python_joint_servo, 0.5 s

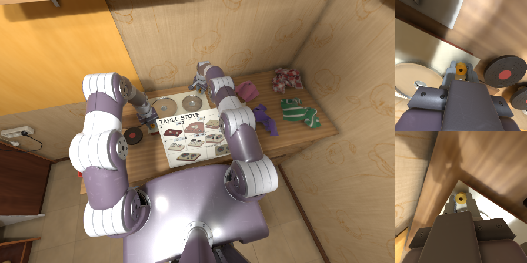R joints 1 79 6 34 0 46 48, 688 -199 82, 25 0 -97, -74 -65 -19, 27. L joints -7 51 17 84 0 28 -157, 500 133 73, 0 0 -100, -28 96 0, 27. Torso joints 770. Base. Camera 7 -15 827, 46 -11 -88, -23 -97 0
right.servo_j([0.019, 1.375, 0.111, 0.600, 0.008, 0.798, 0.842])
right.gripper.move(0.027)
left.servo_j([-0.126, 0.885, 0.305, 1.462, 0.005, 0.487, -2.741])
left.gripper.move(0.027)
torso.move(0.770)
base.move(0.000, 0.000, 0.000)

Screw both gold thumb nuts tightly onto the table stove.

right.servo_j([0.020, 1.393, 0.098, 0.584, 0.005, 0.810, 0.213])
right.gripper.move(0.042)
left.servo_j([-0.122, 0.878, 0.313, 1.464, 0.022, 0.477, -2.129])
left.gripper.move(0.037)
